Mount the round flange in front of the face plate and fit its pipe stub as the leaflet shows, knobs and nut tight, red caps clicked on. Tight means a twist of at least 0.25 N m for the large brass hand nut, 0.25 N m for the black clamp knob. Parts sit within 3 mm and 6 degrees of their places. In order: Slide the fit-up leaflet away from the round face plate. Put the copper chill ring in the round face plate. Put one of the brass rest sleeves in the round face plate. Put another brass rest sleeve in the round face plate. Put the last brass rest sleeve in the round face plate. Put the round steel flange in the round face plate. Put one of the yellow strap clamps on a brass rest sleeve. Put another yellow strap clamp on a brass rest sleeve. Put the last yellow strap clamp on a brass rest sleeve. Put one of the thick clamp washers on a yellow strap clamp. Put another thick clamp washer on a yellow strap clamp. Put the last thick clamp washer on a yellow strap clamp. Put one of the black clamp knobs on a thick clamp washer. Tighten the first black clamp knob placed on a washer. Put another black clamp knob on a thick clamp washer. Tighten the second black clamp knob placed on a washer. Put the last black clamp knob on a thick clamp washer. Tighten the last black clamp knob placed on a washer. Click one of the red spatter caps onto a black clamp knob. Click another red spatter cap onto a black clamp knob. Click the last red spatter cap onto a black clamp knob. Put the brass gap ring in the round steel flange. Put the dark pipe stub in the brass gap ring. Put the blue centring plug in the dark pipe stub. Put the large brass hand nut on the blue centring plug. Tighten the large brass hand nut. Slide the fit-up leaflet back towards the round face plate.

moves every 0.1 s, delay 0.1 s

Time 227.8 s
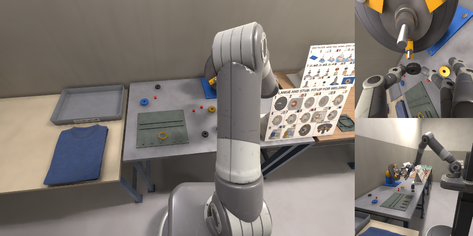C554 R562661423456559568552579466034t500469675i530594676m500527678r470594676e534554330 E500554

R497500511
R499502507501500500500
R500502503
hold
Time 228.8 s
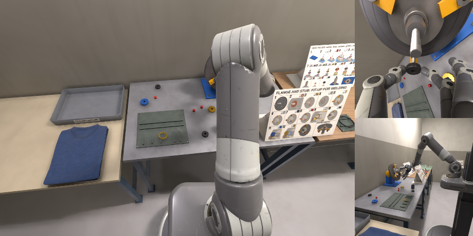C554 R561661426456558569553578468034t500469675i530594676m500527678r470594676e534556331 E500554

R499501504
R499502505
R499502505
R500502504
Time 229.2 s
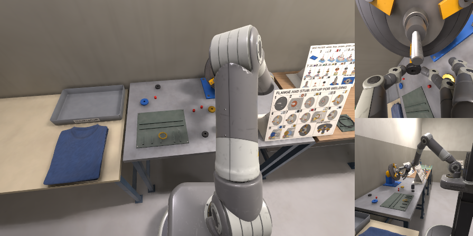C554 R561662428456558568554578468034t500469675i530594676m500527678r470594676e534557332 E500554

R500502504
R500502505
R499502505
R500501504
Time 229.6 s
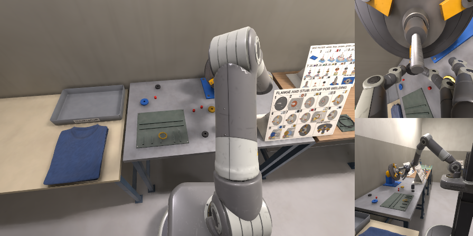C554 R561663430456558568554578468034t500469675i530594676m500527678r470594676e534559334 E500554

R500501504
R500502505
R500502505
R500501505
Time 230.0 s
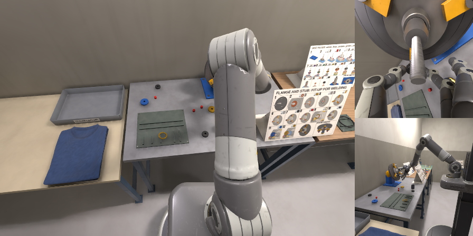C554 R560664432456558568554578468034t500469675i530594676m500527678r470594676e534560335 E500554

R500501504
R500502504
R500502505
R500501504
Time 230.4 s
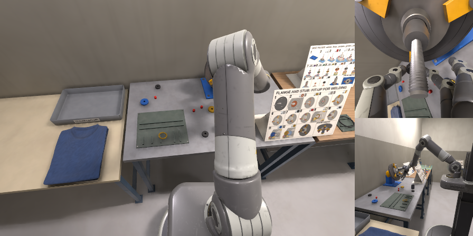C554 R560665434456558568554578468034t500470675i530594676m500527678r470594676e534561336 E500554

hold
R501500500
hold
R501500501
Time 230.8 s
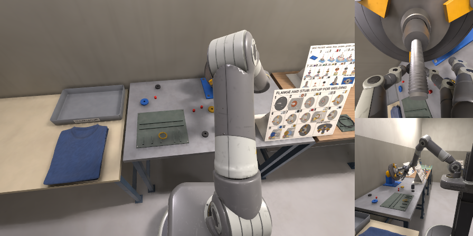C554 R560665434456558568554578468034t500469675i530594676m500527678r470594676e534561336 E500554

hold
hold
hold
R500500500
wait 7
Rt500507498m500487496
R501500501500501500500t500502499m500496499
R501500501503505498500t500499500m500501500
R500500501507510496500t500498500m500502500
R498501499509512495500t500497500m500503500
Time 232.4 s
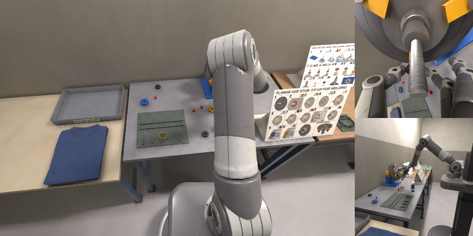C554 R560665434461557573553578468037t500468675i530594676m500528678r470594676e530560334 E500554

R498503498510513495500
R498503499509514495500i500504498m500503500r500504498
R498502499509513495500i500515493r500514493
R498502499507510496500i500514493r500514493
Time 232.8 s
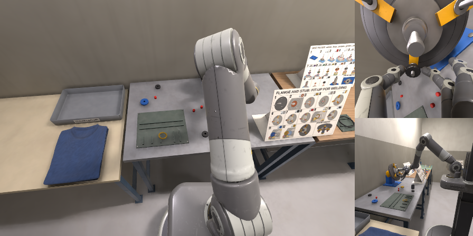C554 R560665434480548586553579468042t500465675i530597675m500531678r470597675e521559332 E500554

R499502499505507498500i500516490r500515491
R500501499503504499500i500515489r500513491
Rr500511492
Rr500507495
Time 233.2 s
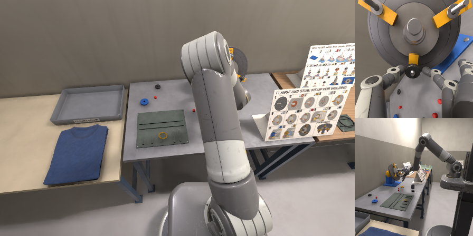C554 R560665434489542590553579469044t500465675i530617663m500532678r470615664e517561332 E500554

Rr500504497
Rt500503501i500504497m500496500r500506496
Rt500506499i500502499m500489497r500503498
Rt500516495i500495504m500475491r500496504
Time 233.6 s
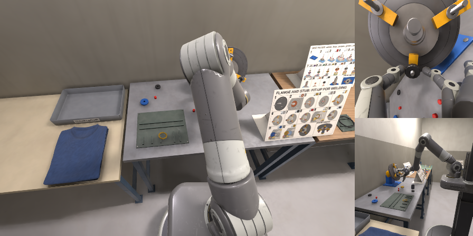C554 R560665434489542590553579469041t500466676i530623658m500530678r470623658e517561332 E500554

Rt500526491i500493506m500464484r500493506
R500500500499501502500t500521493i500492506m500473489r500492506
R500500499498506512500t500516495i500492506m500480493r500492506
R500501499497511524500t500515495i500492506r500492506
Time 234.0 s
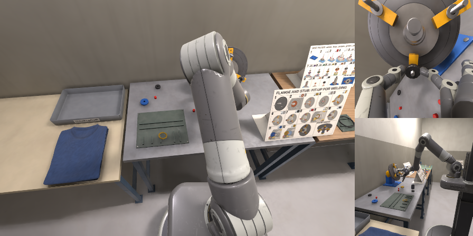C554 R560665434490543590549581467032t500468675i530616664m500524676r470615665e519560332 E500554

R500501500496516535500i500492505m500481493r500492505
R499500500495520543500t500514496i500492505r500492505
R499500500495522545500i500492505m500482494r500494504
R499499501495522546500i500492504r500493504
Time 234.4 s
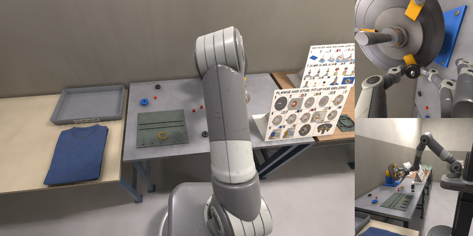C554 R560666434489543590488589456033t500468675i530606671m500525676r470606671e528555330 E500554

R500499501495522546500r500495502
R500498501495521546500e520493495
R500498502495521546500t500512496i500495502r500497501
R501498502495522547500r500495502
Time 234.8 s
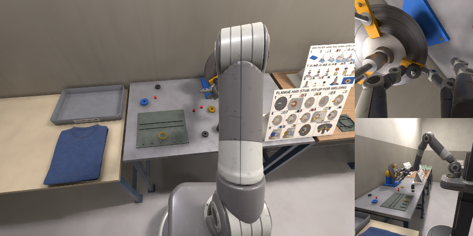C554 R559666434490543590421552466033t500469675i530598675m500525676r470600674e538553328 E500554

R501497502495522547500t500511497m500482494
R502497502495522546500
R502497502495522546500t500510497r500498501
R503497502495522546500
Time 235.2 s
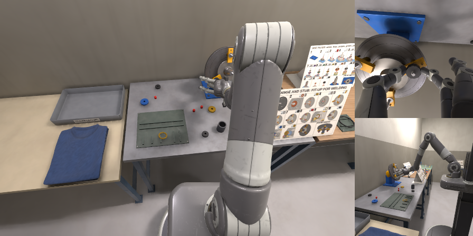C554 R559666434489543590401492492033t500469675i530595676m500526677r470596676e545551326 E500554

R504498502495522546500
R504498502495522546500
R505498502495520543500
R505499502496517536500
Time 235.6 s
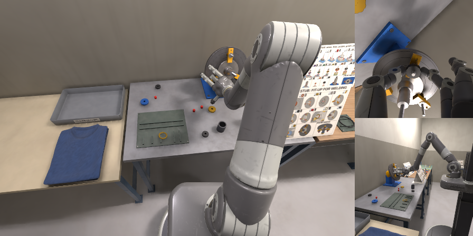C554 R559665434489543590441425529033t500469675i530595676m500526676r470594676e558550323 E500554

R505499502498511521500
Rt500512497m500481494
R505500501
Rt500516496m500477492
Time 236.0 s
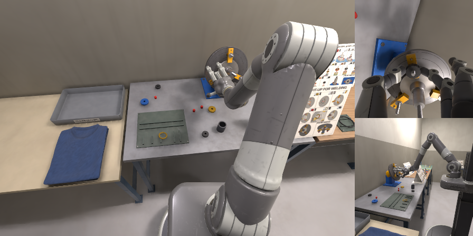C554 R559665434489542590467413537033t500469675i530595676m500525676r470594676e560550323 E500554

R501500500500500500500
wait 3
R500500500500500500500
hold
hold
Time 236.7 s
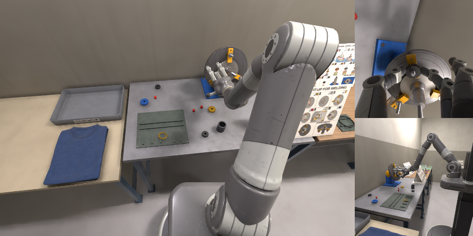C554 R558665434489542590467413537033t500469675i530595676m500525676r470594676e560550323 E500554

hold
R501500500t500515496m500479493
R503500501t500507498m500489497
R506500501500499497500t500499500m500499500
R505500501501494486500t500498500m500501500
R504500501503488473500t500497500m500502500
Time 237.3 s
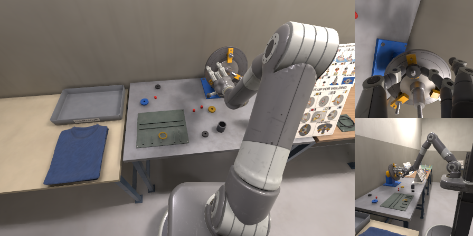C554 R559665434489543590462415536036t500468675i530595676m500527677r470594676e559550323 E500554

R501501500505482461500t500498500
R500501500505478453500t500499500
R499501500505477450500
R500500500506477450500
